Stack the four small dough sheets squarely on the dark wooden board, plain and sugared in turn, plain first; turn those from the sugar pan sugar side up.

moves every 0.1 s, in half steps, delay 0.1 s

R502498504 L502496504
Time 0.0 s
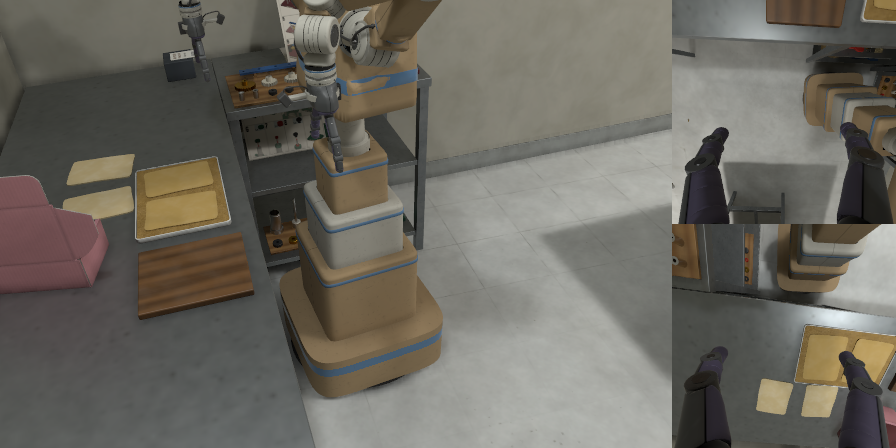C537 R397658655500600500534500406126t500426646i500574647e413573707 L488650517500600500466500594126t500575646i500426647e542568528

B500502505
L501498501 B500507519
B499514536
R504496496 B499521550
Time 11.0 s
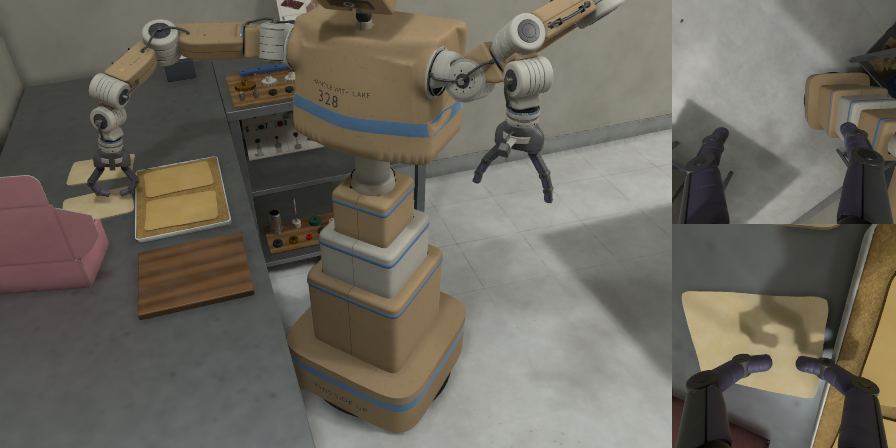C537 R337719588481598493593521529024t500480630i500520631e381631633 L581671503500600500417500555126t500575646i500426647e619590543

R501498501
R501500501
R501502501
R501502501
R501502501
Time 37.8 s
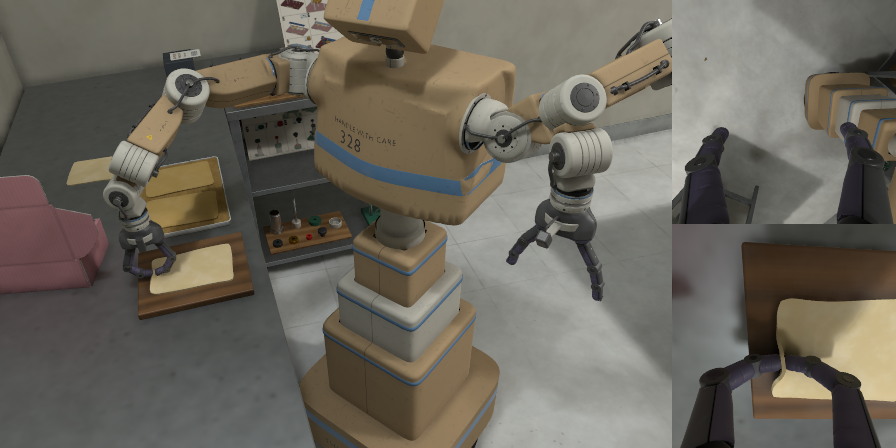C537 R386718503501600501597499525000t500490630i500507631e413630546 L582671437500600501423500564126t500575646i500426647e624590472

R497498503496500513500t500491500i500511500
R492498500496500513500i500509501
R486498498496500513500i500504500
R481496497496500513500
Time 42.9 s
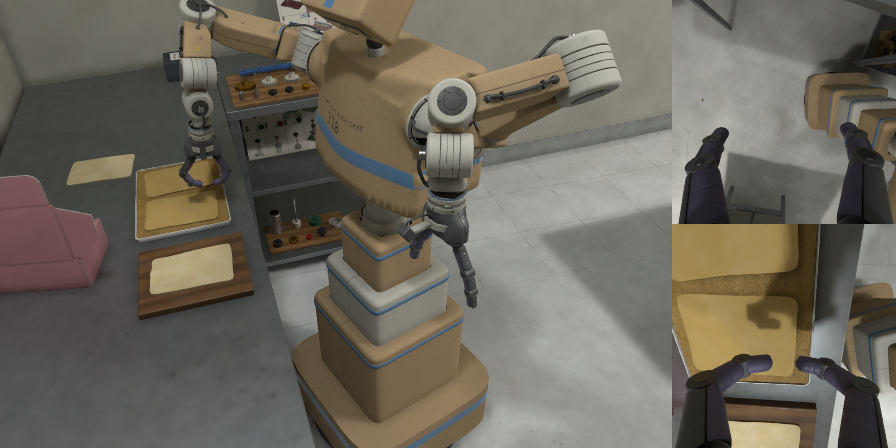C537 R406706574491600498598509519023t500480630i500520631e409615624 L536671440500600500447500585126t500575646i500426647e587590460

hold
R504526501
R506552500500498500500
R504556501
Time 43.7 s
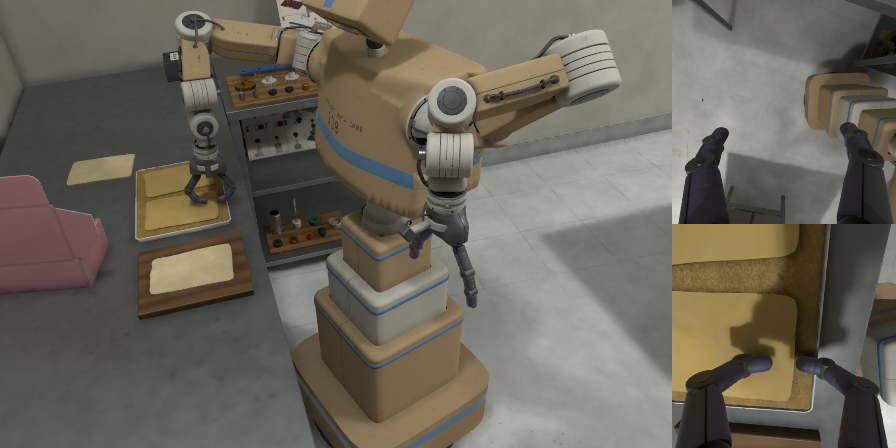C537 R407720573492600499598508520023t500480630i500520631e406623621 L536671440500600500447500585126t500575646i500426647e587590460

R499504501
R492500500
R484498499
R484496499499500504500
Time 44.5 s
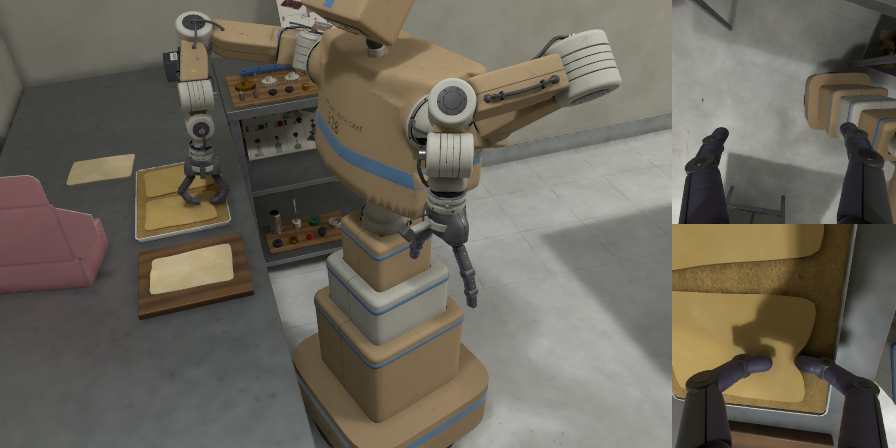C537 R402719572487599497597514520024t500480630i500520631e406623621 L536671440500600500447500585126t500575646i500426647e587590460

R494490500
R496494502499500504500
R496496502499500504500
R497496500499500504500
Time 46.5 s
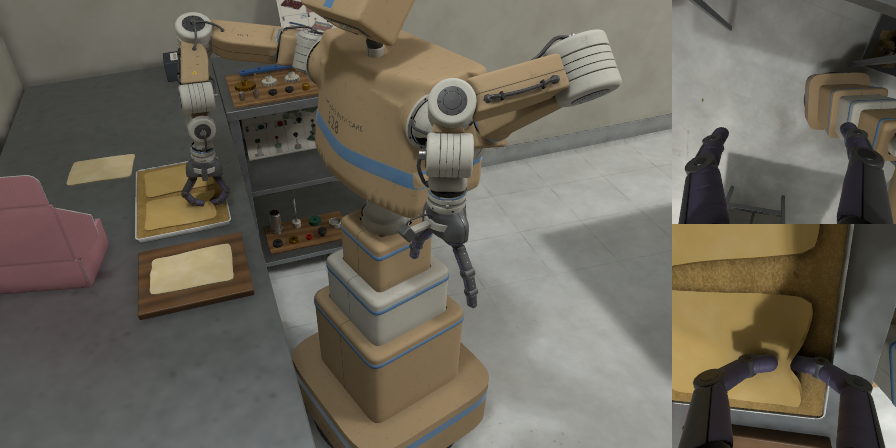C537 R403721573488599497597513520012t500486630i500514631e406624620 L536671440500600500447500585126t500575646i500426647e587590460

R506496503t500503500i500495500
R506496503t500503500i500495500
R503496503t500504500i500495500
Rt500504501i500495500
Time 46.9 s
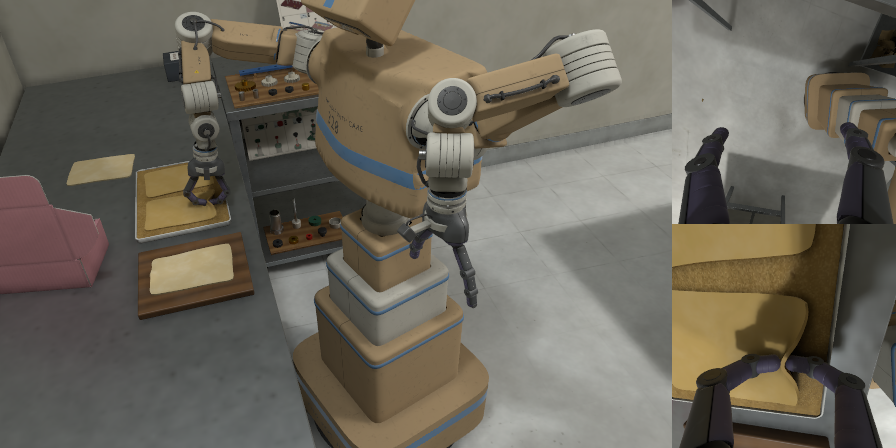C537 R404720573486599497597514520003t500489630i500509631e406624620 L536671440500600500447500585126t500575646i500426647e587590460

Rt500504500i500494499
Rt500505500i500496499
R501496501t500502498i500495497
R503492503500500497500t500505496i500490494
R506486503501500496500t500507494i500486491
R507478504501500496500t500508495
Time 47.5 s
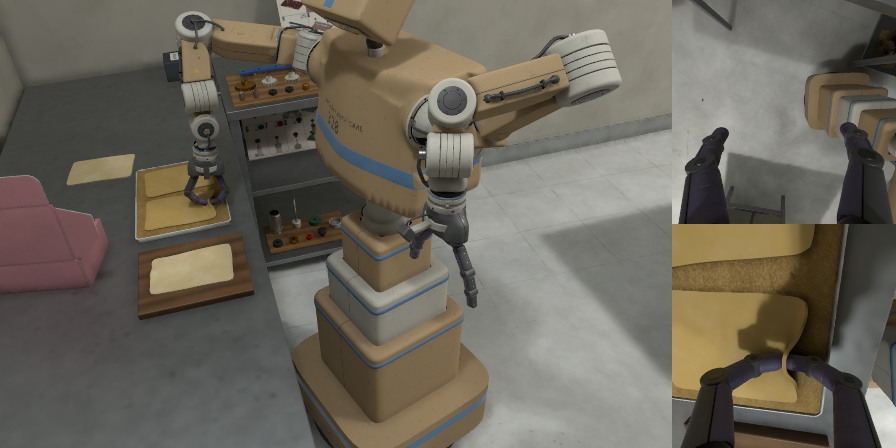C537 R404720573487599497597513520001t500490631i500508632e406623620 L536671440500600500447500585126t500575646i500426647e587590460

R510470504501500496500
R510466504501500496500
R510468504501500496500
R507480504
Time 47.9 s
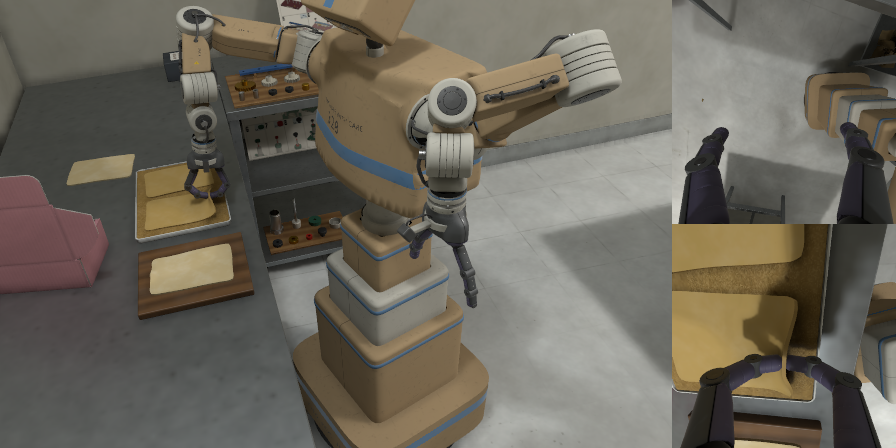C537 R406714573490599498597510520000t500491630i500507632e407620622 L536671440500600500447500585126t500575646i500426647e587590460

hold
hold
hold
hold
R507462501
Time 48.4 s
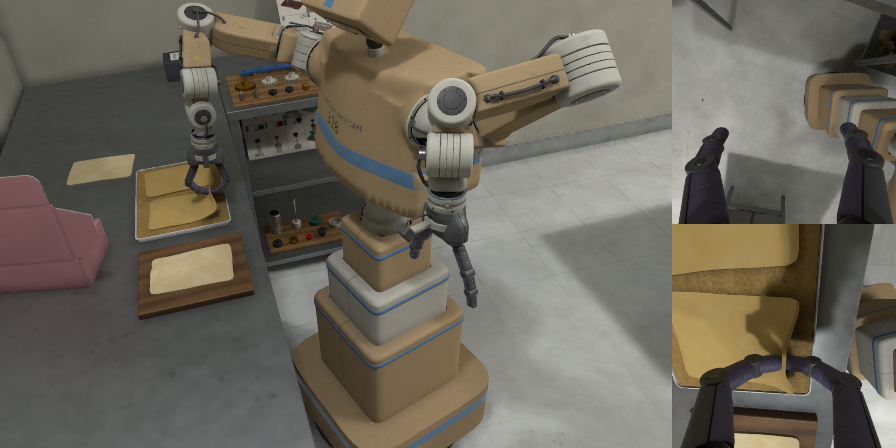C537 R406712573491600498598509520000t500491630i500507632e408619622 L536671440500600500447500585126t500575646i500426647e587590460

R513424501499500501500
R520400499e529426510
R524394500500500503500e539416508
R527392500500500503500e546416509
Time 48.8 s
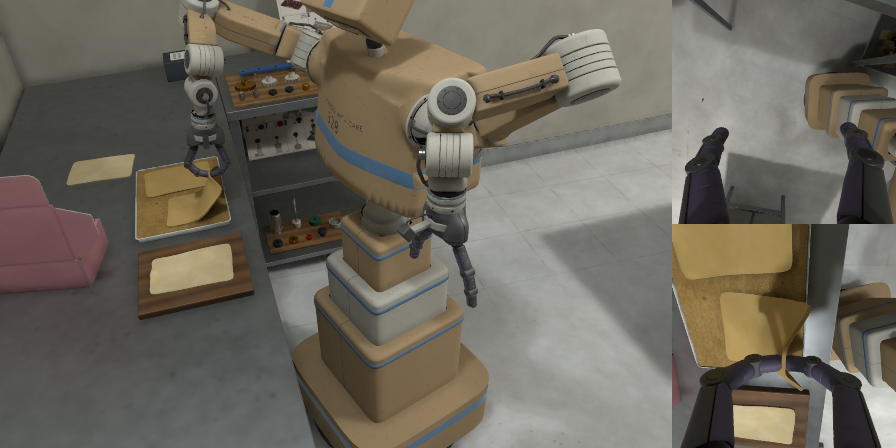C537 R409696573490599497597510520000t500491630i500507632e411609624 L536671440500600500447500585126t500575646i500426647e587590460

R534392499500500503500e553418510
R546402494e550432502
R559412486500502500500e551440492
R570438474501512490500e537458477
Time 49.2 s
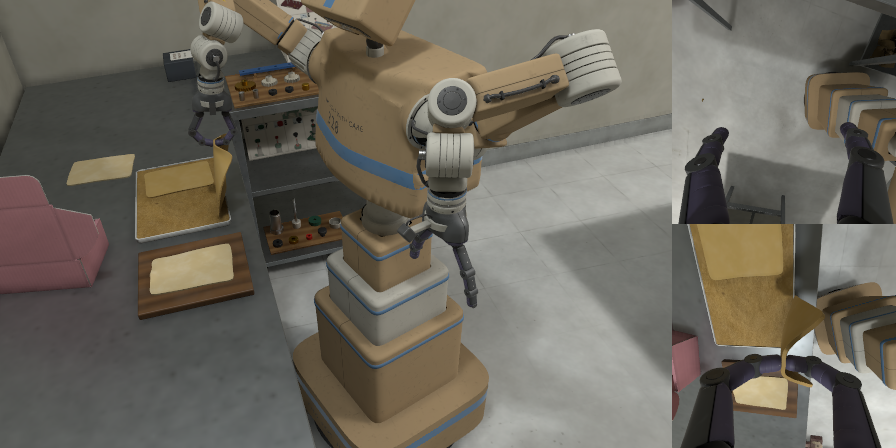C537 R418674572487599497597513520000t500491630i500507632e422592627 L536671440500600500447500585126t500575646i500426647e587590460

R579464467502522477500e518480465
R587482458503526470500e502496456
R590494455503526470500e495506452
R580498460502522474500e491512459
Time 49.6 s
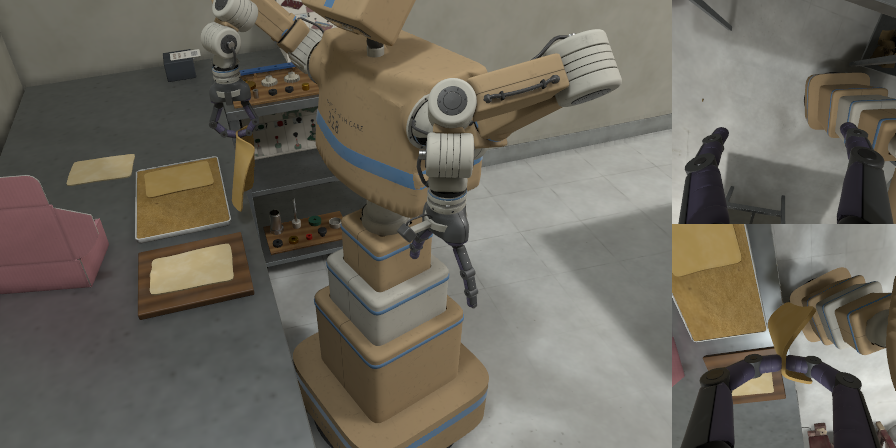C537 R436667564502600500600498504000t500491630i500507632e427586620 L536671440500600500447500585126t500575646i500426647e587590460

R564500469500516479500e492514471
R536500484499510486500e494510483
R513498498e494506495
hold
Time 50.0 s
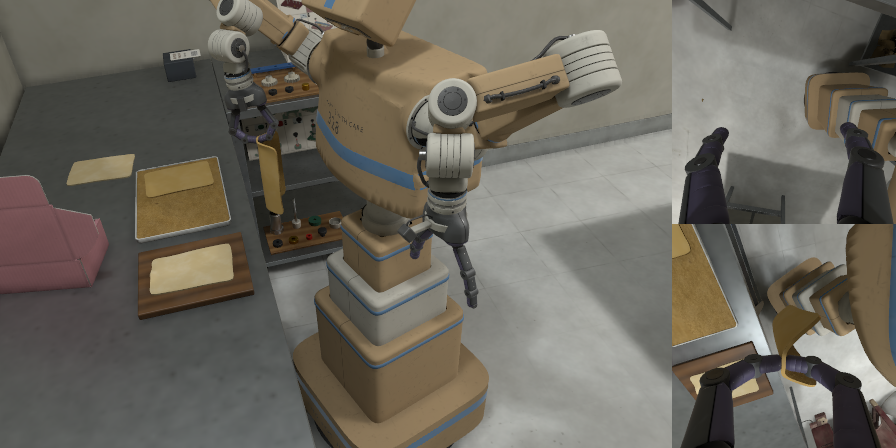C537 R447667558514599500599486494000t500491630i500507632e426588614 L536671440500600500447500585126t500575646i500426647e587590460

R500498503
hold
hold
hold
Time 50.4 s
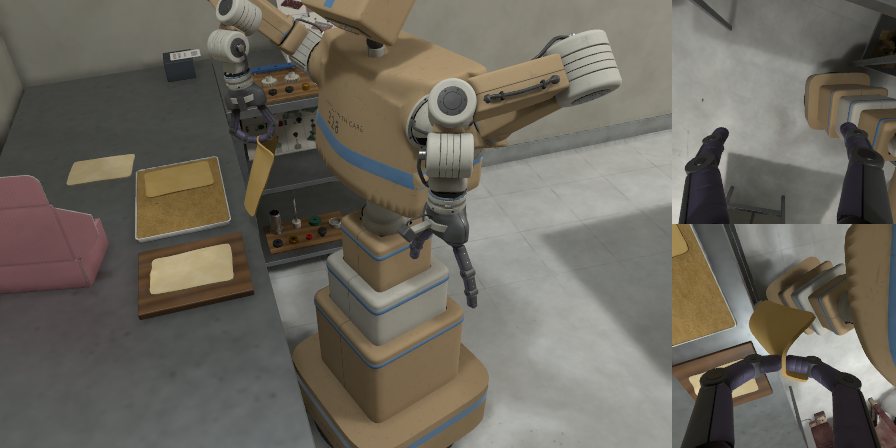C537 R447667558515599499599485494000t500491630i500507632e425588614 L536671440500600500447500585126t500575646i500426647e587590460

B500503508
B499509525
B498514541
B498517549
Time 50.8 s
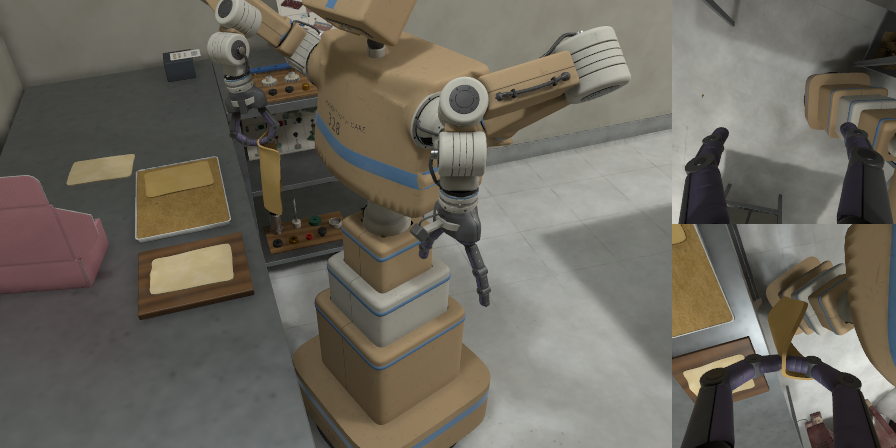C537 R448668553515599500599485499000t500491630i500507632e425588609 L544670439501600500443500582126t500575646i500426647e591590461

B498516545
B498511531
B499505516
B501505516
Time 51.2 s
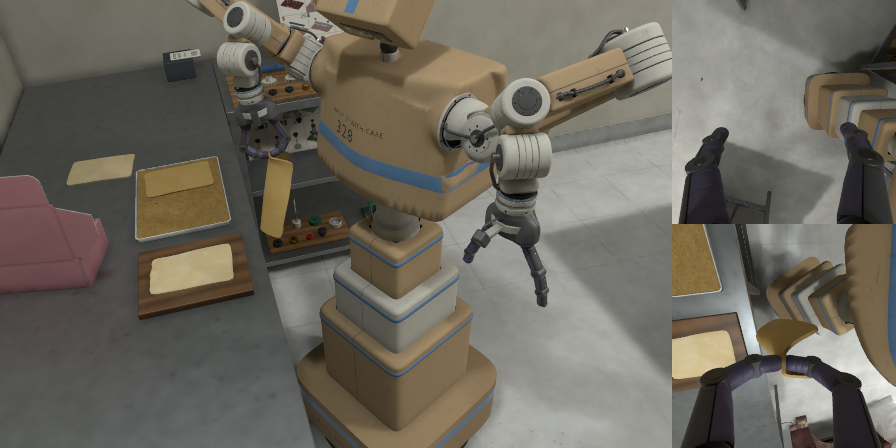C537 R455667539514599502598486510000t500491630i500507632e424588592 L563671438500600501434499575126t500575646i500426647e608590466

B503509531
B504513545
B504515547
B504513539
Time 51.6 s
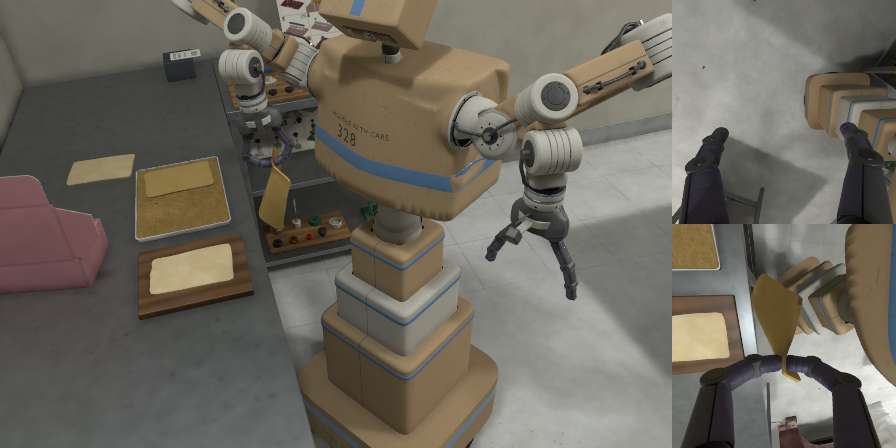C537 R459668528515599503597485520000t500491630i500507632e423588580 L576671438500600500427500568126t500575646i500426647e617590470

R502498504499500501500 B502506521
hold
hold
hold
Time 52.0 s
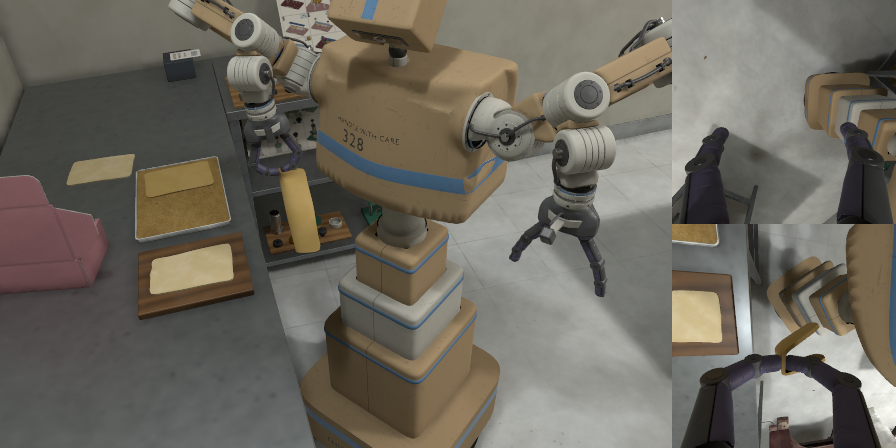C537 R462668523514599503596486526000t500491630i500507632e424588569 L584670439500600500423500564126t500575646i500426647e626590475

hold
hold
hold
hold
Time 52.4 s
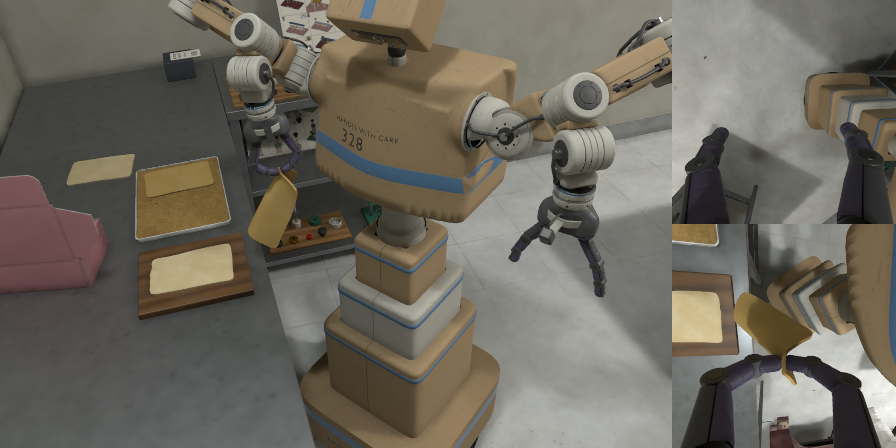C537 R462668522514599504596486525000t500491630i500507632e424588569 L584671439500600501423500564126t500575646i500426647e625590474

hold
hold
hold
hold
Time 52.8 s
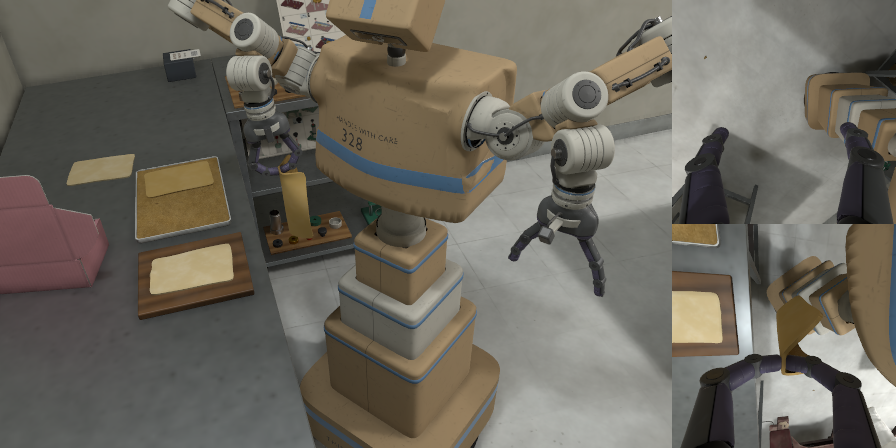C537 R462668523514599503596486525000t500491630i500507632e424588569 L584671439500600500423500564126t500575646i500426647e625590474

R496530502
R490564499
R483582498
R474582498
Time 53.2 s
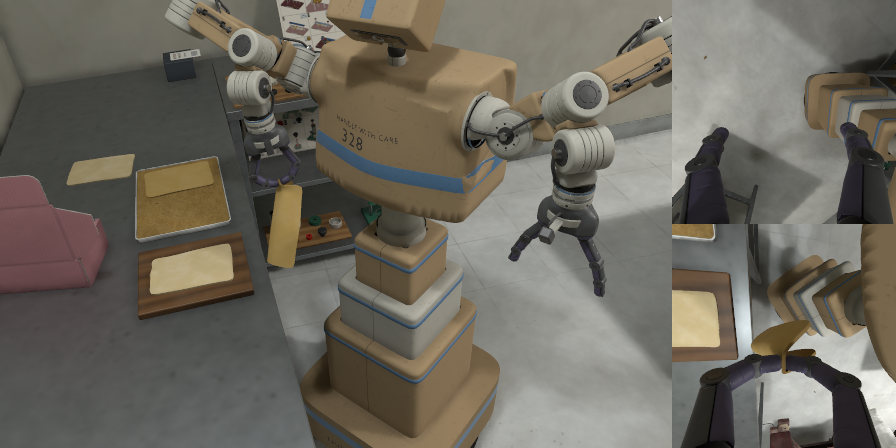C537 R460677522514599504596486525000t500491630i500507632e422592566 L584671439500600500423500564126t500575646i500426647e625590474

R456570492
R434552486e479532497
R421530482497502503500e487516505
R417512481497500506500
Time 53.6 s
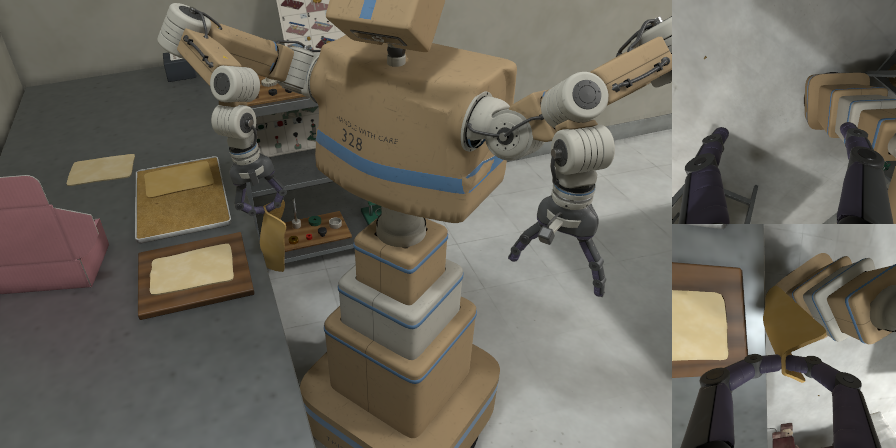C537 R449691519514599504596485525000t500491630i500507632e416601563 L584671439500600500423500564126t500575646i500426647e625590474

R414502478496500507500
R416500480496500507500
R413500480499500507500
R414498478499500507500
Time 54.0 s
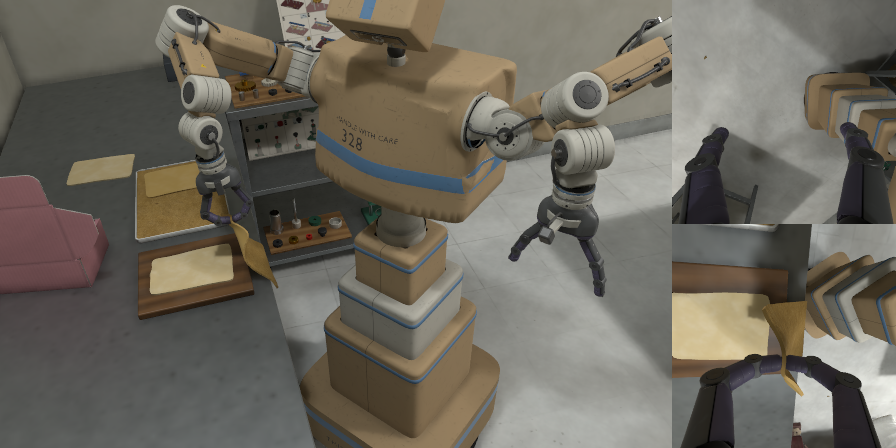C537 R430693514510599502596490525000t500491630i500507632e414603564 L584671439500600500423500564126t500575646i500426647e626590474

R414498478498500509500
R414500478
R417512481499500504500e499528475
R418528480e494544471
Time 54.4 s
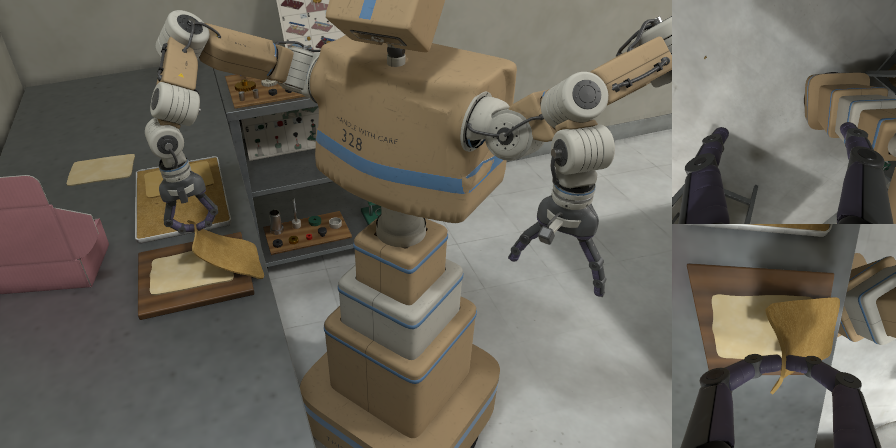C537 R411693509507600502596493526000t500491630i500507632e415605561 L584671439500600500423500564126t500575646i500426647e626590474

R423544481e497554462
R431552483e501562457
R439556487e503564462
R449556488e507564460
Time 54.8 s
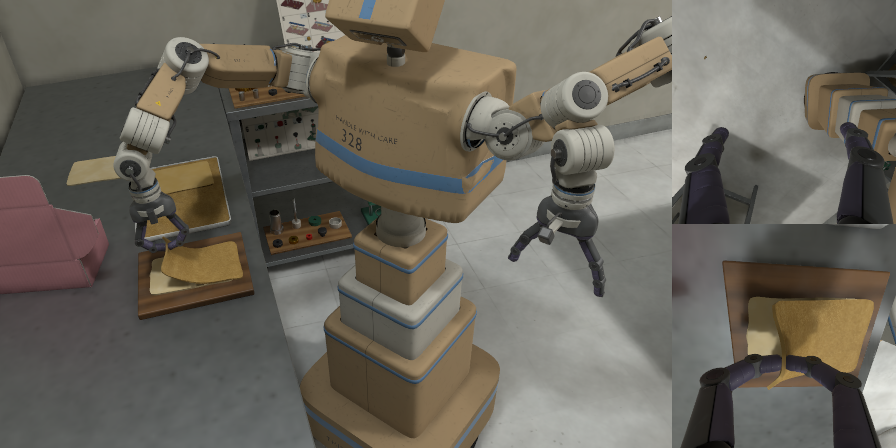C537 R395704505506600502596493525000t500491630i500507632e414616553 L584671439500600500423500564126t500575646i500426647e626590474

R460550490e512560460
R470540494e517554464
R481528497
R490518499
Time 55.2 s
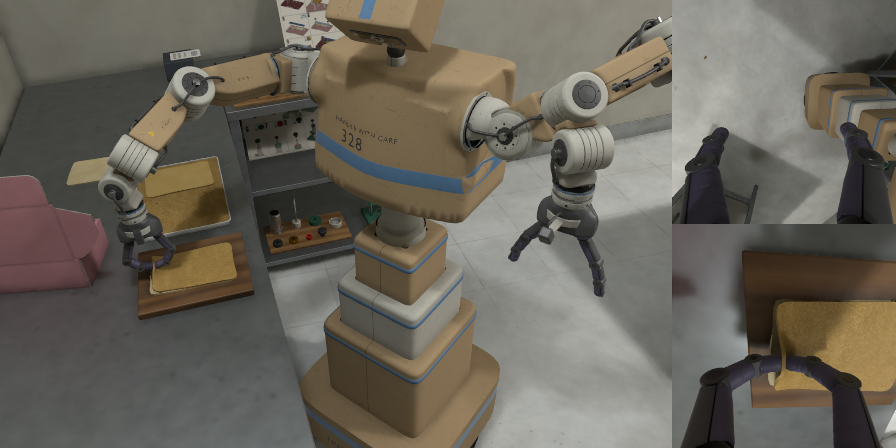C537 R387714503506600502596494526000t500491630i500507632e417628545 L584671439500600500423500564126t500575646i500426647e626590475

R496510502497500503500
R500504503
hold
hold
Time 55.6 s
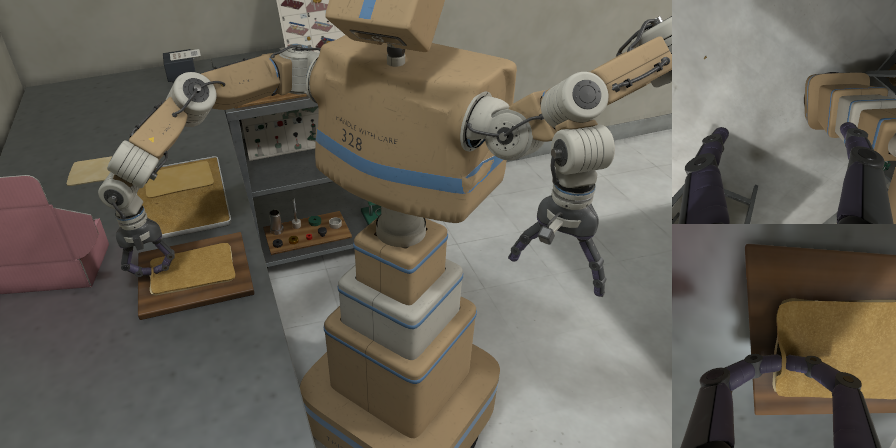C537 R386717502505600501597495526000t500491630i500507632e417631544 L584671439500600500423500564126t500575646i500426647e626590474

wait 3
R502498507
hold
hold
R502498504501500499500
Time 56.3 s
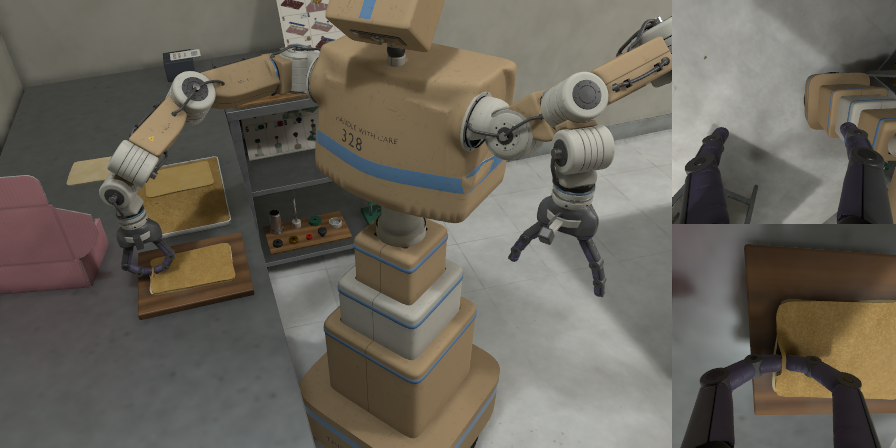C537 R386717503505600501597495526000t500491630i500507632e416631545 L584671439500600500423500564126t500575646i500426647e626590474

hold
Rt500507496
R504500504499502504500t500503497i500493495
R506500503499502507500t500496499i500503498
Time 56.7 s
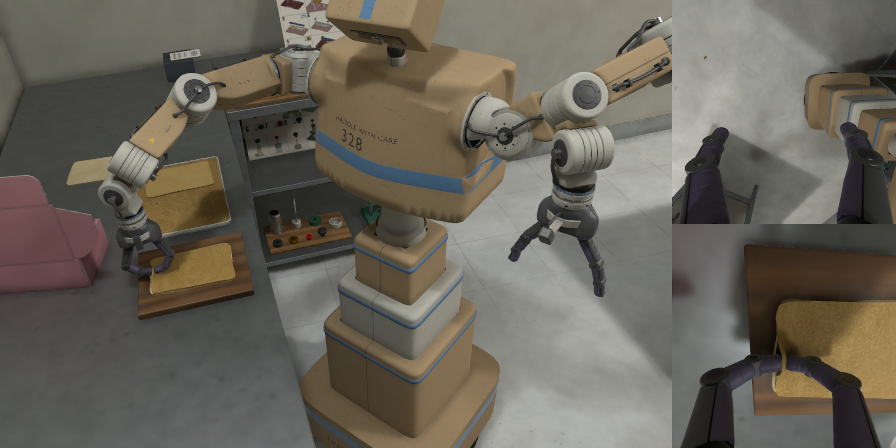C537 R386717503505600502597495526000t500491630i500507632e417632544 L584671439500600500423500564126t500575646i500426647e626590474

R504500504496500510500t500491500i500510499
R502500504495500512500t500491500i500511499
R497498503496500513500
R493498499496500513500t500498500i500504500
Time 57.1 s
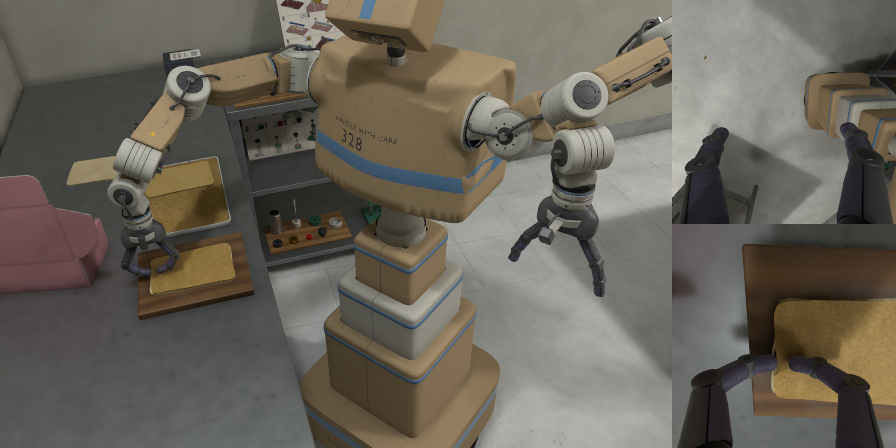C537 R386717503498600500597502525014t500483630i500514630e413629549 L584671439500600500423500564126t500575646i500426647e626590474

R486498498496500513500
R480496498496500513500
R479496497495500512500
R479496497496500510500t500498500i500502500
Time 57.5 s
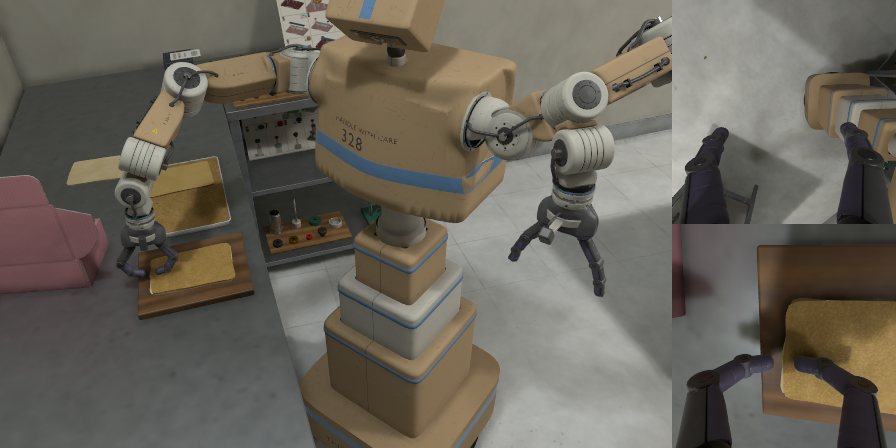C537 R383717502488599497596512525020t500481630i500518630e412628550 L584671439500600500423500564126t500575646i500426647e626590474

R482496499499500507500
R487492499499500504500
R496474502
R507456507
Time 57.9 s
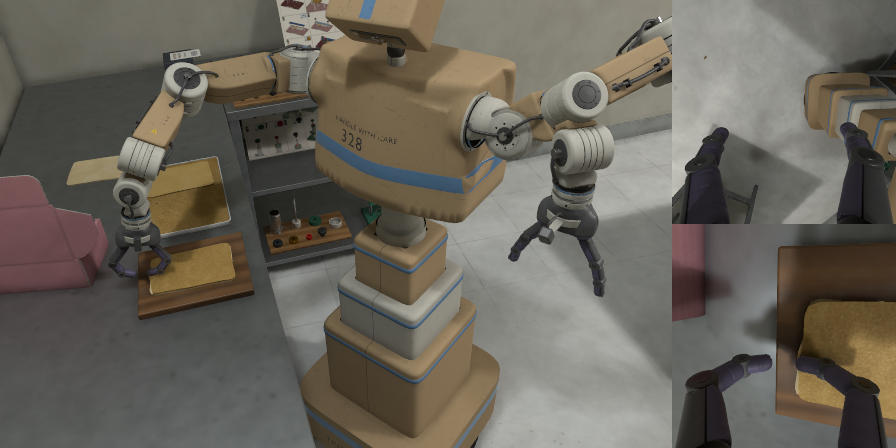C537 R379717500483598496595518524024t500479630i500520630e412628550 L584671439500600500423500564126t500575646i500426647e626590474

R529448513
R544444524501500496500
R529450551503500494500
R506464579503498494500
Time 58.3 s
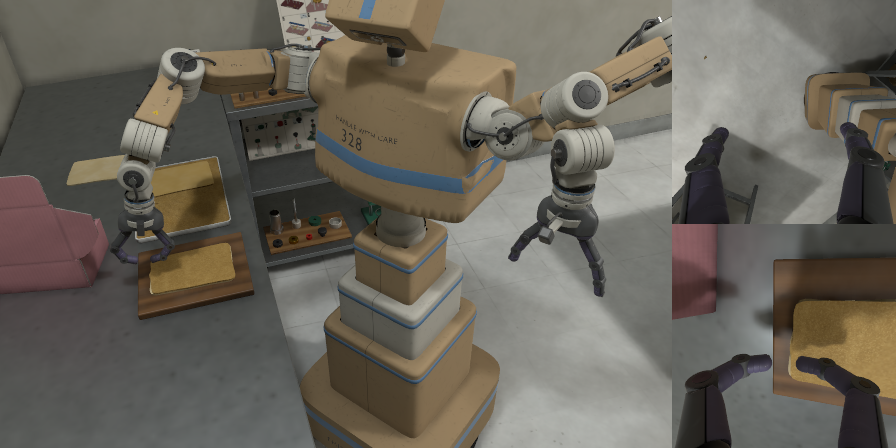C537 R384706503483598495595518524024t500479630i500520630e411621555 L584671439500600501423500564126t500575646i500426647e626590474

R483478596501498493500
R468488603501498493500
R461494602503498494500
R461494602
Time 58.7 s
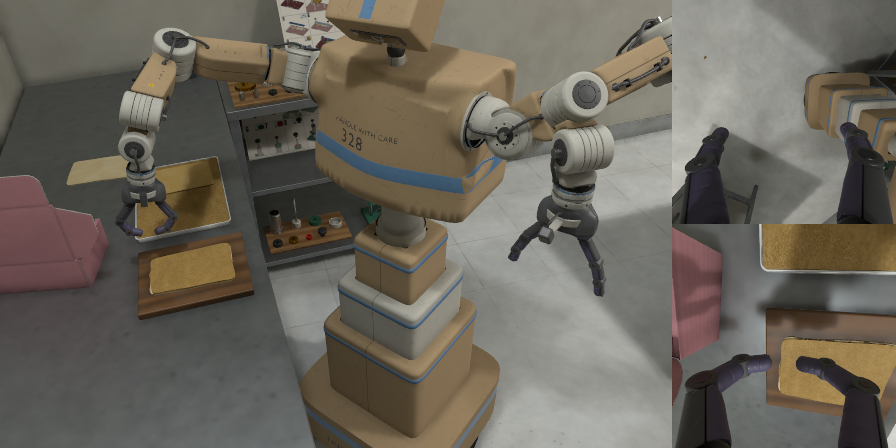C537 R382701521487599496596514526024t500479630i500520630e404616574 L584671439500600501423500564126t500575646i500426647e626590474

R463492599503500497500 L501498501
R465492598501498496500
R462492601501498496500
R462494598
